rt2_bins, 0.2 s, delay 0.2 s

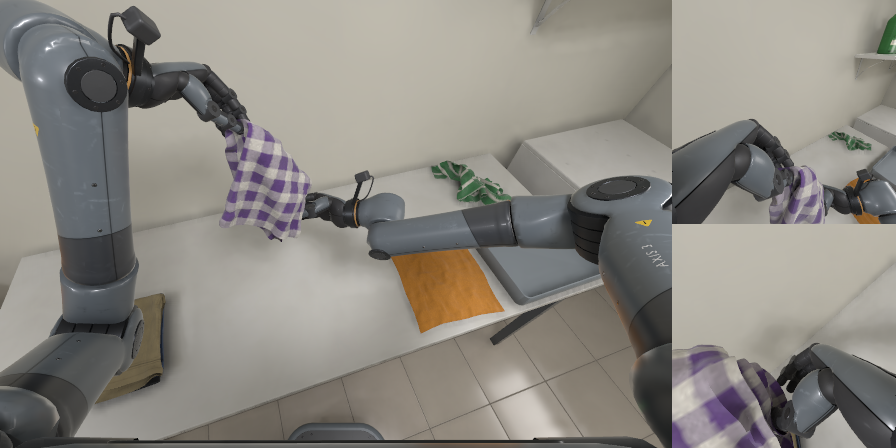R 558 109 1182, -30 95 0, 83 26 -49, 31, tips 17 24 123, 26 71 125, 6 72 124, -15 69 121. L 535 156 1421, 3 -57 -82, -100 -6 1, 0, tips 16 -42 122, 24 -57 125, 6 -58 124, -13 -53 121. Base. Head 0 52. Camera 126 0 1684, 62 0 -78, 0 -100 0

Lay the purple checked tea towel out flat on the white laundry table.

0 127 128 129 128 128 128 207 128 129 128 128 125 128 128 127 128 128 125 128 128 128 128 128 128 128 255 128 128 128 128 128 128 128 128 128 128 128 128 128 128 128 128 128
